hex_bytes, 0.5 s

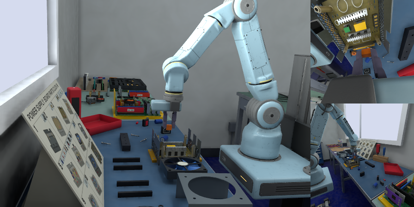R 76 306 1063, 0 100 0, -99 0 -12, 18. Base. Camera 411, 1 21 98, 100 -6 0

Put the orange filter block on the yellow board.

78C67EA227FB801781FFF800800800
